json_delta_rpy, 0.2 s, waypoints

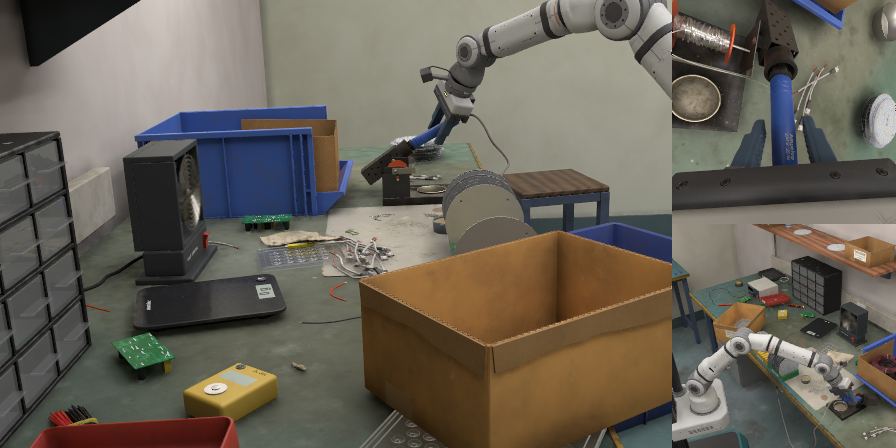R 714 -398 896, 48 -28 -83, 48 -72 51, 40. Camera 250 1390 1201, 36 -89 -27, -93 -36 -5

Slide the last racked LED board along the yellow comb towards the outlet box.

{}
